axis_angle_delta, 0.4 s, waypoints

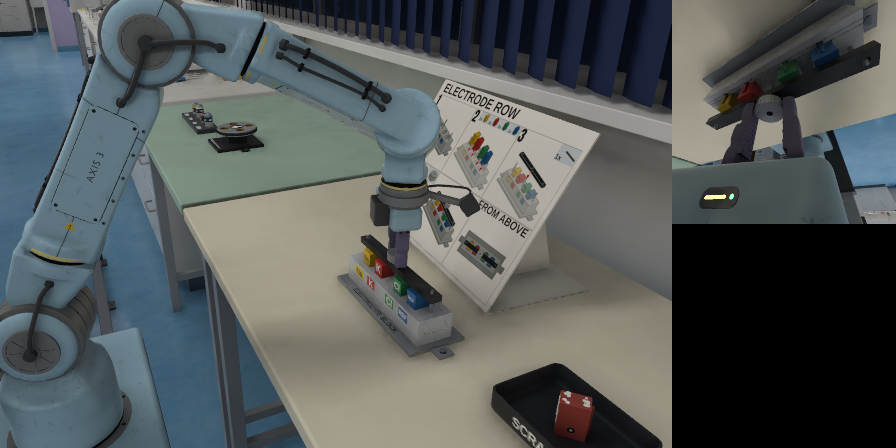R 536 -118 95, 0 0 -100, -27 -96 0, 29. Base. Camera 153 -728 484, 38 82 -43, 91 -42 -1

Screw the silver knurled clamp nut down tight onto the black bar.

position: -0.3 0.1 0.0; rotation: 0.01 0.00 -1.00 11.7; gripper: 0.0
base: 0.0 0.0 0.0
